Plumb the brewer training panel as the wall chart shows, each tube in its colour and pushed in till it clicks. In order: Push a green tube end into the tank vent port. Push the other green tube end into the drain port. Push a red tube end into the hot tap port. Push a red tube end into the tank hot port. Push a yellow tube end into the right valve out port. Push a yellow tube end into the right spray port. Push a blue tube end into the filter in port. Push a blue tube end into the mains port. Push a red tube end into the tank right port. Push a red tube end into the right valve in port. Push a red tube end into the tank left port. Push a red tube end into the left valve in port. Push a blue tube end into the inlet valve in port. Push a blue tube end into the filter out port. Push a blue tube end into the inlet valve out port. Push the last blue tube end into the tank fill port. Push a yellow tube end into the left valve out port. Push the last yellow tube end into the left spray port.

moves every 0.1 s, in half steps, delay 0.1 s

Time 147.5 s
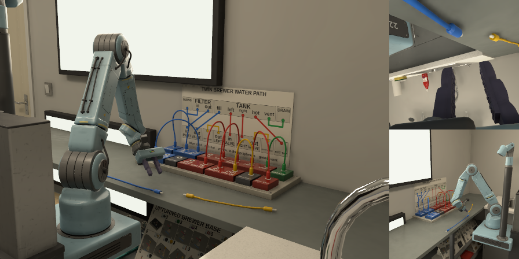C511 R462604558543563435584499555028e430497562

R497518495
hold
hold
hold
hold
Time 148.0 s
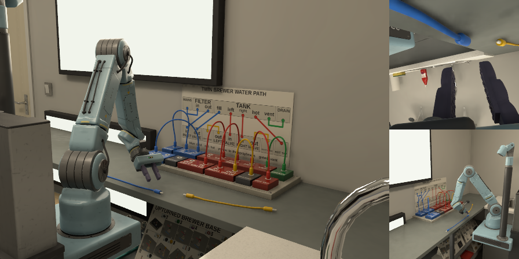C511 R462606557543562434583500555028e430498564

R510514488
R520528477500502500500
R521538476
R513538482
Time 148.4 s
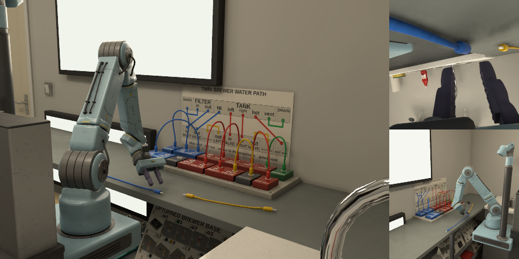C511 R465612554543562434584500555028e433502568

R506532490
R503520497501500498473
R501510498
hold
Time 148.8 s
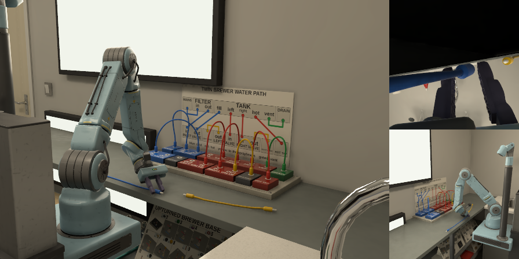C511 R466616552543561434584500555016e434505572

hold
hold
hold
R500500500
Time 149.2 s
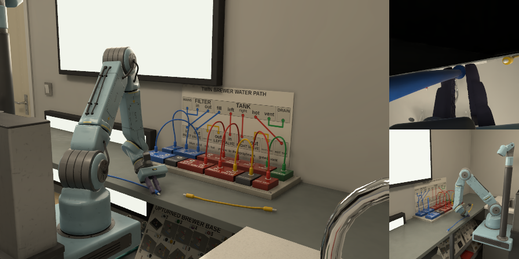C511 R466616552543561434584500555012e434505572

R500482506502498501500
R501460517504494501500
R503436539513488506500
R507422562524482512500
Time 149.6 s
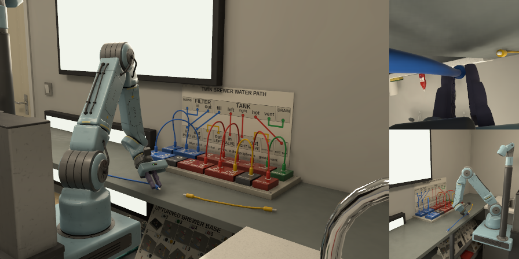C511 R466608557545566439581499559012e432498563

R508422576534480516500
R508428586540482521500
R508438589544486525500
R508450586547490525500
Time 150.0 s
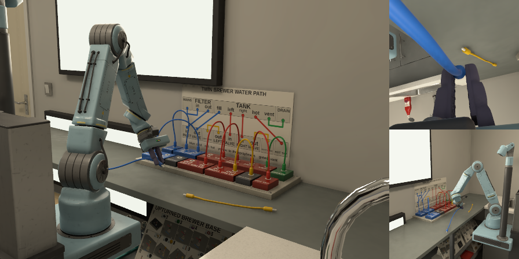C511 R468593574540585467573492567012e431486542

R505458586550496528500
R503468585549502529500
R505474586548506531500
R504478588548508533500
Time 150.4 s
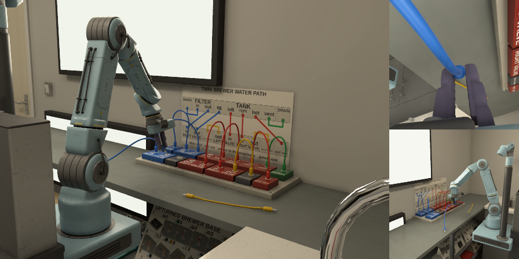C511 R469585593521598501576484563012e433484534

R502484589547510535500
R502492592545512534500
R503500598542514537500
R502508602540514537500
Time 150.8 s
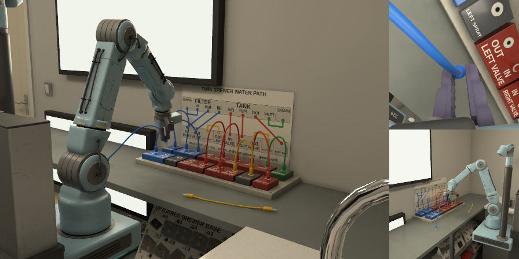C511 R469582613497595532584485551012e443487536

R501522609537514537500
R498536612530512536500
R499552597521510528500
R498562575514506520500
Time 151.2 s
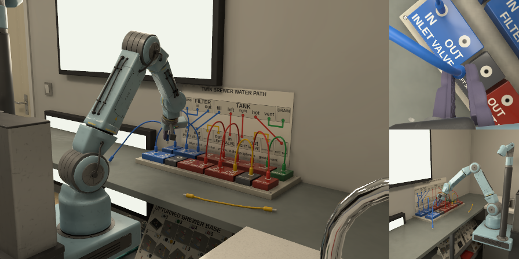C511 R470588636480582553591496542012e461497547

R498556546508504512500
R499546520503502508500
R498528506
hold
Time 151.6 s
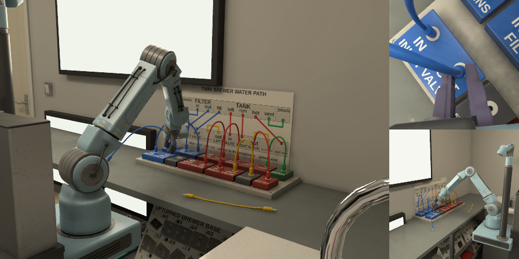C511 R469597643475579557591500540012e470505552

hold
hold
hold
R500506497502500501500
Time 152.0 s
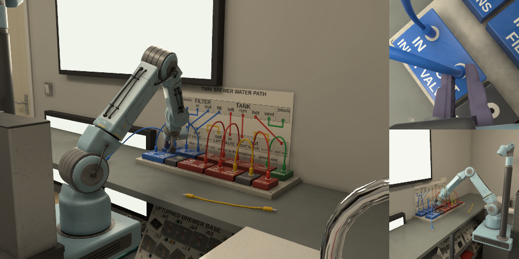C511 R469598643475579556591500540012e470506552

R500510494503500503500
R500512494503500503500
R500512497
R500514500
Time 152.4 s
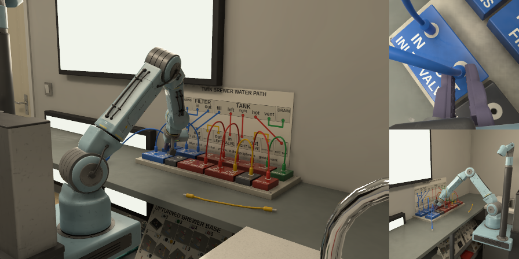C511 R469600642474577558591500540012e473507551

R500516500
R498518499
R500524497
R498530499
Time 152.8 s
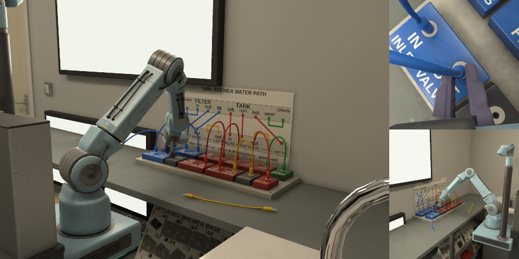C511 R469602642475577559591499540012e476509551

R500536497
R500544497
R500544497
R500542497
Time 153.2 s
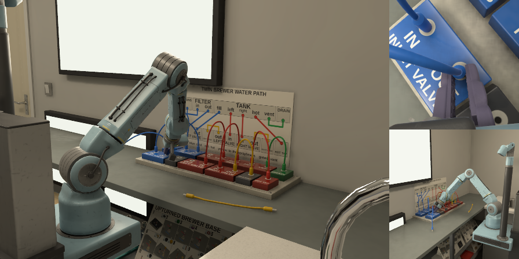C511 R469604642475576560591498541012e478511551

R500540497493502502500
R500526497
R500512497
R500504497e471488512
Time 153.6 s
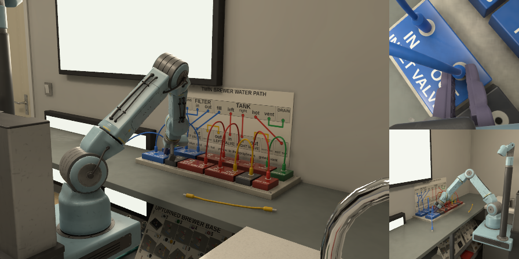C511 R469604642475576560592499540012e478511551

R500496497e474486509
R501494496
hold
hold
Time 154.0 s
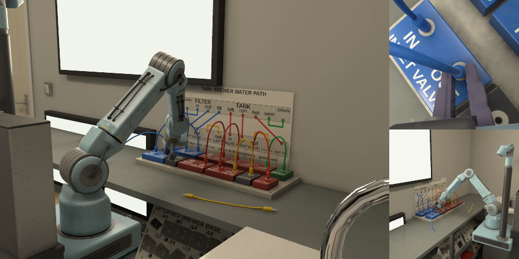C511 R469604642474577559592500540012e475510552

R498498499500500500500
hold
hold
hold
R500500500
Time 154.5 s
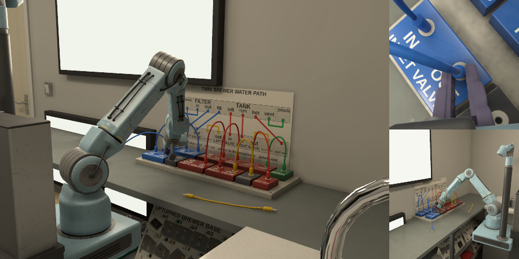C511 R469604642475577559592500540012e475510552

hold
hold
hold
R500500500500500500518
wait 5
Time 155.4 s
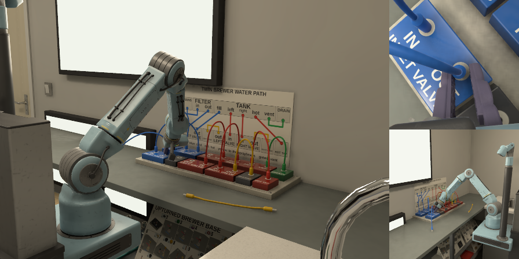C511 R469604642475577559592500540029e475510552

R500500500
R498486487498500499497
R492462469497502500500
R475440455492510506500
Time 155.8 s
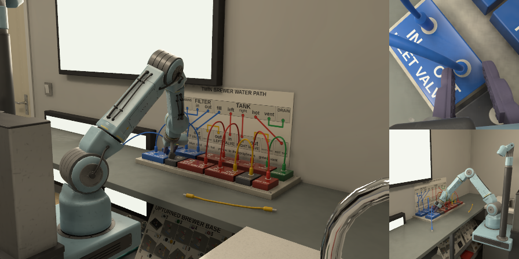C511 R468600639475577558592500539028e473506549

R452426448483520517500
R433426450476528522500
R424436456473534525500
R419448462471536525500
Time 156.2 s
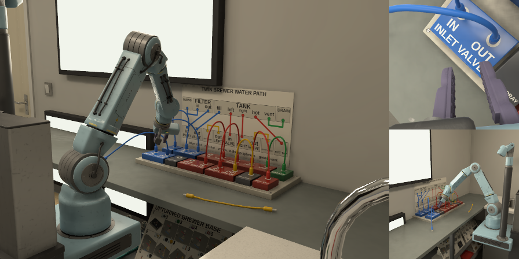C511 R455585628474582551596519519028e452492542

R417458465468538525500
R416466469469540524500
R417474473469542521500
R413482475469542521500
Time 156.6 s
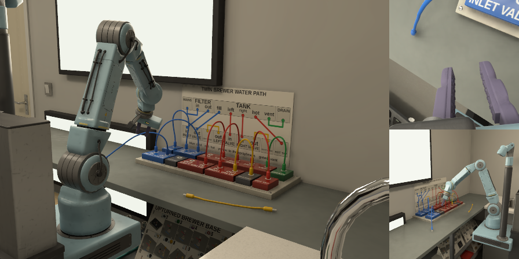C511 R438577622473588540592535483028e435485537

R412492477467540519500
R409500480467542519500
R410508485468544515500
R407522488470544514500
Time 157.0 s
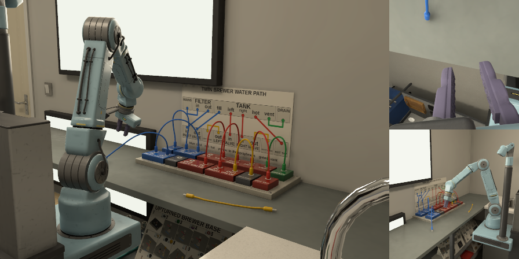C511 R418577617472592527575538447028e426484536

R407536494471542512500
R418554503471540512500
R437566515475534508500
R463564518482526506500
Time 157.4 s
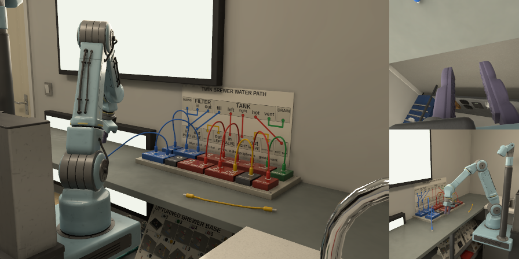C511 R401588618471594516553529420028e420488547

R491548519489516504500
R505528512493508502500
R505512507
hold
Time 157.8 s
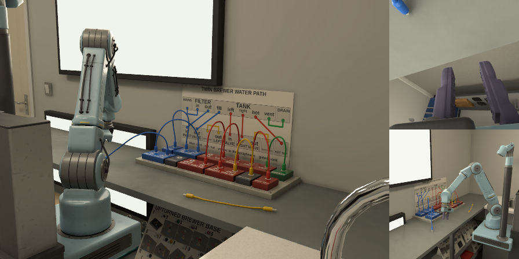C511 R400595621471595512546525415028e420492554

hold
R499500502
R495510512500504500500
R489520528500506500500
R486522544502510501500
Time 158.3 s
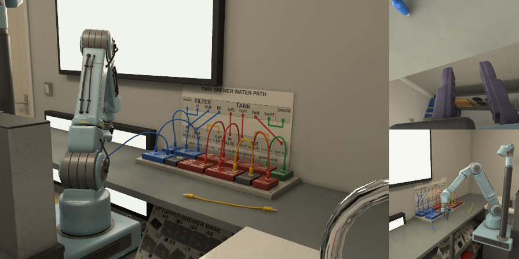C511 R399596622471595513544525414028e419493557

R484518555502514501500
R486514559500516500500
R486512562500516500500
R487514560502518501500
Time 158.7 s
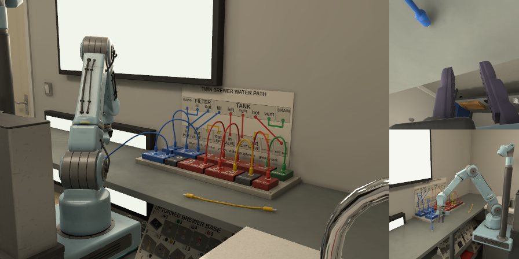C511 R396600635472595516535526410028e416499566

R491520556502518501500
R503534545502514501500
R514546530502510501500
R520544520
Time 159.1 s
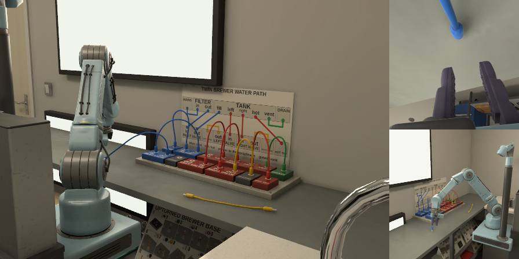C511 R395606645474594520525526407028e414506574

R519536514
R515522510500500500500
R510514506500500500473
R506506502500500500500
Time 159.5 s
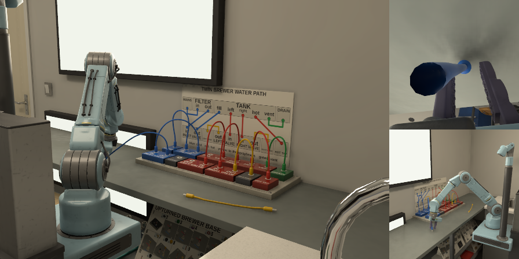C511 R399613649474594520523527406027e416510578

hold
hold
hold
hold
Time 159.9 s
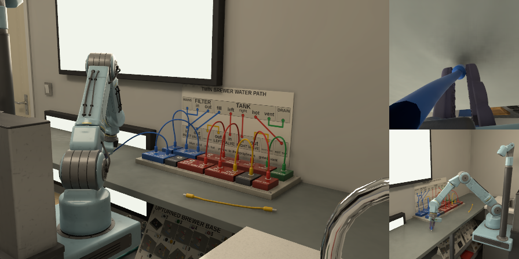C511 R399613649474594520523527406013e417510578

R500496500
R504478495498500499500
R515458489498498496500
R539438476496496489500
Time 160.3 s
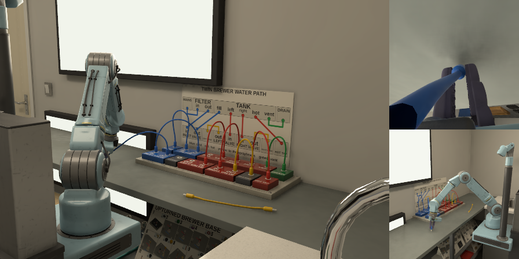C511 R400610648474595520523526406012e416507576

R567428465494494479500
R591432462495492469500
R609442465496492462500
R620454474497492458500
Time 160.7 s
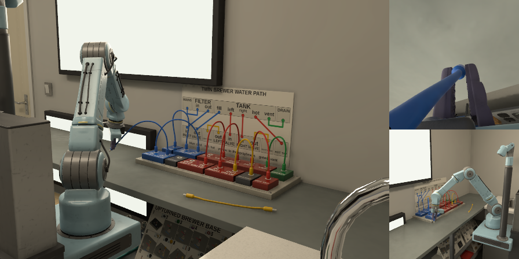C511 R416596641490598516532518407012e415499565

R629464482500492455500
R632476487501492453500
R633482493504492453500
R633488502504492453500
